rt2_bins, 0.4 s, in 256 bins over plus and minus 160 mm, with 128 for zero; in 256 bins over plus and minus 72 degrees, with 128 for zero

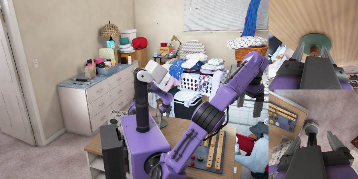R 496 -133 1339, 0 0 -100, 0 -100 0, 94. L 394 698 901, -6 24 -97, -97 -26 0, 61. Base. Camera -139 -860 1770, 17 92 -34, 98 -20 -6

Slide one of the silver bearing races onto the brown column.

0 128 128 128 128 128 128 0 174 72 114 128 128 114 82 128 128 128
